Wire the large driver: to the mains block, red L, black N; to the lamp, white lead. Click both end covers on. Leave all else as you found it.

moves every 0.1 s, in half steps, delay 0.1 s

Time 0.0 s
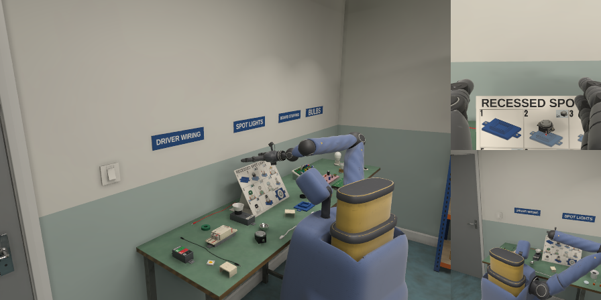C513 R544614694423522560563509577152t500408677i515590678m485590678e698591701

R500498497
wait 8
R501494496t500501500i500499500m500499500
R508484489t500509500i500491500m500491500
R515472484t500512500i500488500m500488500
R517468480t500511499i500489499m500489499
R515472484t500508499i500490499m500490499
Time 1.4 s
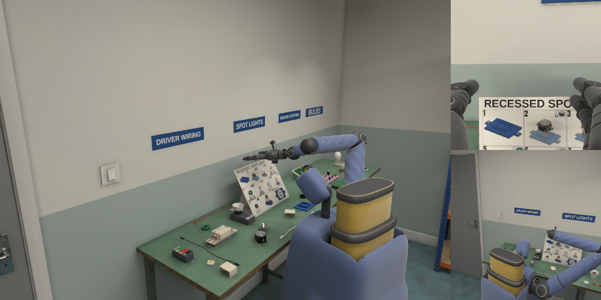C513 R546610692423522560563509577139t500418677i515580679m485580679e700591700

R507482490t500507500i500489500m500489500
Rt500506500i500488500m500488500
Rt500506500i500488500m500488500
R500498497t500507500i500488500m500488500
Rt500508500i500488500m500488500
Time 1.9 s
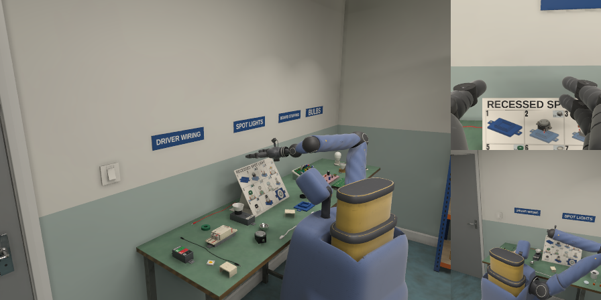C513 R548607691423522560563509577112t500429677i515563678m485563678e702590698

Rt500508500i500488500m500488500
R499496494t500509500i500488499m500488499
Rt500509500i500488493m500488493
R499496494t500510500i500488488m500488488
Rt500510500i500487484m500487484
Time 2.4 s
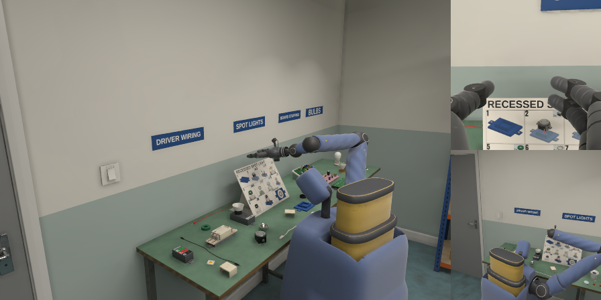C513 R548607691423522560563509577079t500442677i515544674m485544674e702590698

Rt500510498i500489488m500489488
Rt500511491i500490493m500490493
Rt500512486i500491498m500491498
Rt500512485i500488500m500488500
R500496497t500511490i500489500m500489500
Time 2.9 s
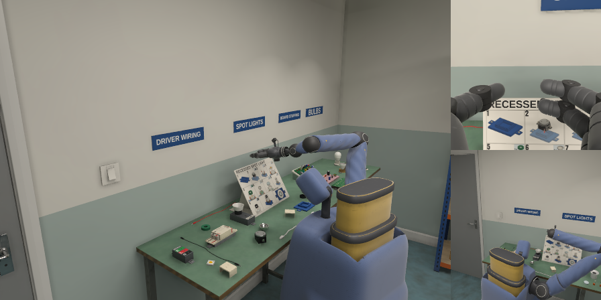C513 R548607691423522560563509577044t500460666i515527660m485527660e702590698

R500490497t500509495i500495500m500495500e507496500
R500480497t500507499i500496500m500496500e507486500
R499470494t500505500e506476502
R498464496t500506500e505472504
R500456497t500507500e505468504
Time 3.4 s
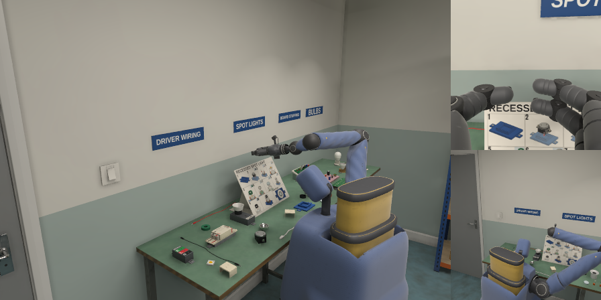C513 R548603691423522560563509577023t500472659i515518660m485518660e702586697

R500448497t500506500e505466504
R500448497t500506500e506464502
R498454496t500502499i500499499m500499499e505464504
R499454494t500503497i500497498m500497498e505464504
R500458497t500501500i500501500m500501500e506466505
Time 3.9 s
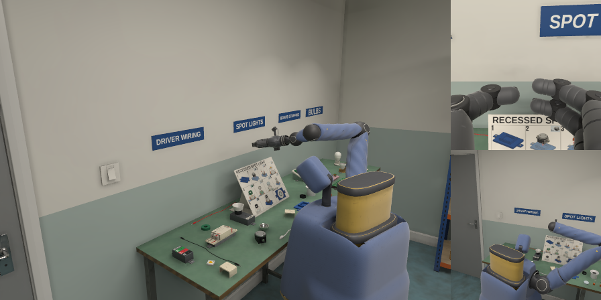C513 R548590691423522560563509577015t500480659i515517660m485517660e702575697

R500458497i500501501m500501501e506466505
R500458497e505466504
R499458494e505466504
R498458496e505466504
R500456497e506466505
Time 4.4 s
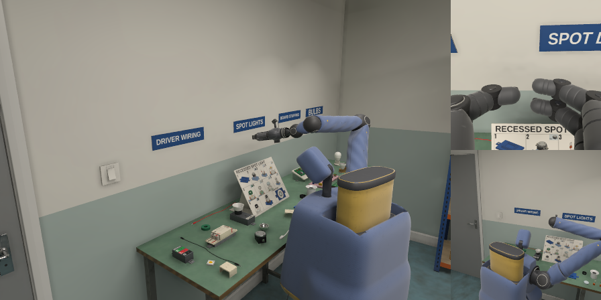C513 R548579691423522560563509577014t500481659i515517660m485517660e702564697

R500456497e506464505
R501456496e506464505
R498458496e505464504
R500454497e505464504
R500454497e506464505
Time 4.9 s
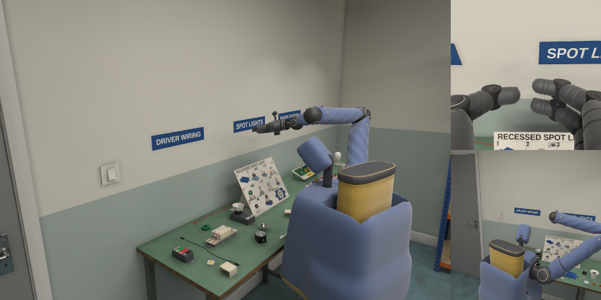C513 R548568691423522560563509577014t500481659i515518660m485518660e702553697

R501454496e506464505
R499454494e505464504
R498454496e505464504
R498458496e506466505
R500460497e506468505
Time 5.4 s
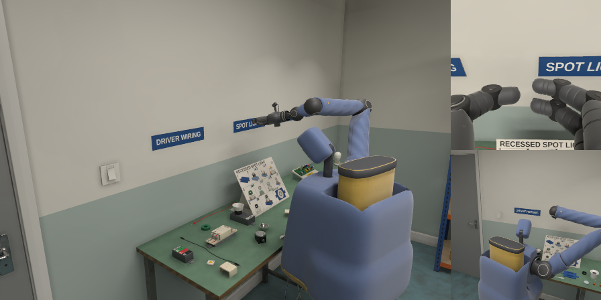C513 R548556691423522560563509577014t500481659i515518660m485518660e702541697

R500458497e506468505
R500456497e506466505
R499454494e506464505
R499454494e506464505
R498460496e506466505
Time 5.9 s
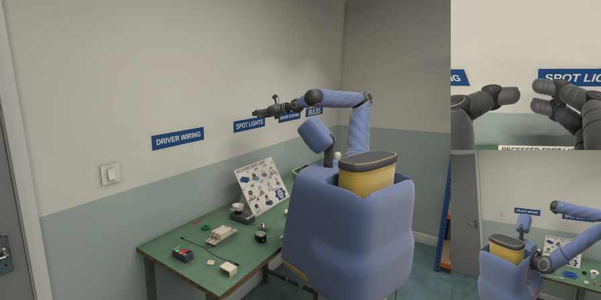C513 R548545691423522560563509577014t500481659i515518660m485518660e702530697

R500468497e505468506
R500478497e505476506
R498486496
hold
hold
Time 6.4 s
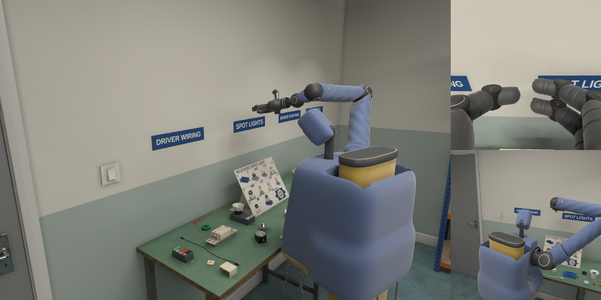C513 R547539691423522560563509577014t500481659i515518660m485518660e702521697

R501496496
R501496496
hold
R498494496
R498490496e506498505
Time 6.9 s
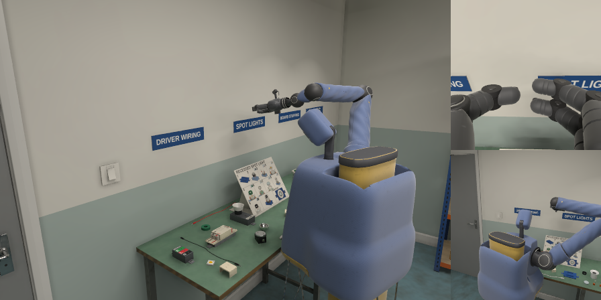C513 R548539691423522560563509577014t500481659i515518660m485518660e702521697

R499482494e506490505
R499472494e506482505
R501464496e506474505
R500454497e506466505
R498448496e506464505
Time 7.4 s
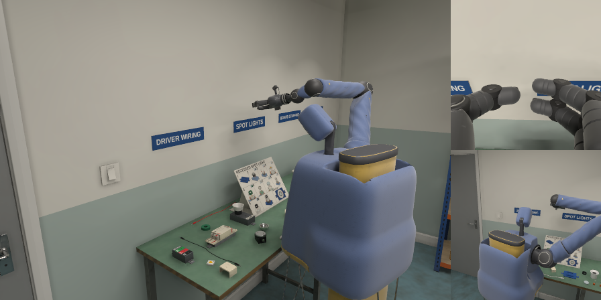C513 R548532691423522560563509577014t500481659i515518660m485518660e702516697

R498446496e508464503
R501448496e508464503
R501452496e506464505
R498454496e506464505
R498454496e506466505
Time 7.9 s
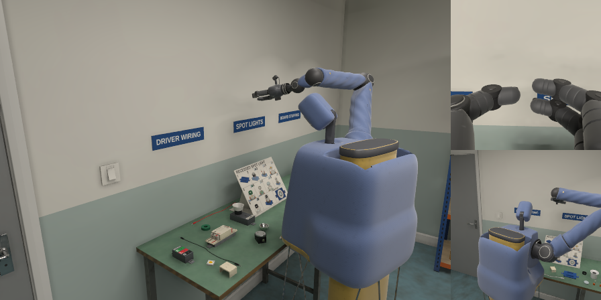C513 R548519691423522560563509577014t500481659i515518660m485518660e702504697

R499458494e506468505
R499460494e506468505
R500458497e506468505
R500456497e508466506
R498454496e506464505
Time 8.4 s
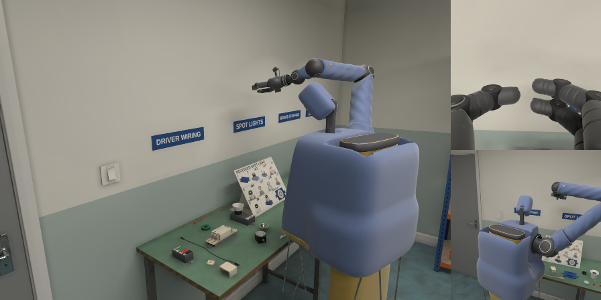C513 R548508691423522560563509577014t500481659i515518660m485518660e702493697

R499456494e506466505
R499456494e506468505
R499456494e508468506
R498456496e506466505
R500458497e506466505
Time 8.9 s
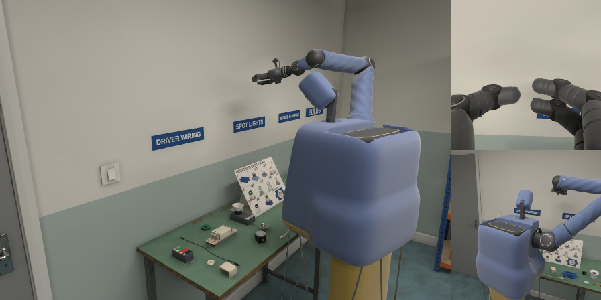C513 R548497691423522560563509577014t500481659i515518660m485518660e702482697

R501458496e508466506
R499454494e508466506
R498454496e506466505
R498454496e506466505
R499456494e506466505
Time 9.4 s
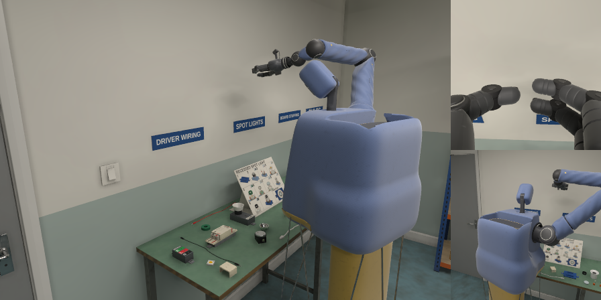C513 R548486691423522560563509577014t500481659i515518660m485518660e702470697

R499454494e509466504
R499456494e509466504
R499458494e508468506
R498462496e507468508
R498470496e507470508
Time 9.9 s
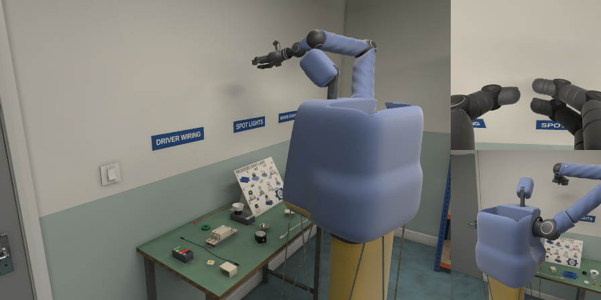C513 R548474691423522560563509577014t500481659i515518660m485518660e702459697

R499480494e508482506
R501488496e508498506
hold
hold
hold
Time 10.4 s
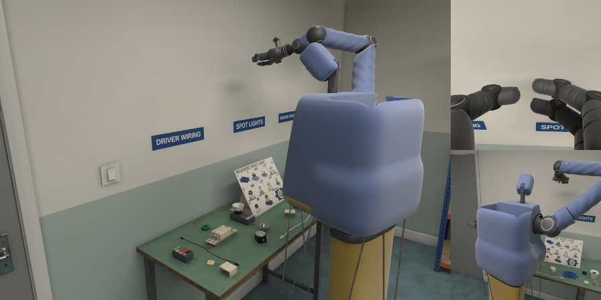C513 R548471691423522560563509577014t500481659i515518660m485518660e702453697

hold
hold
B496503503
B490509509
B483515515
B477520520
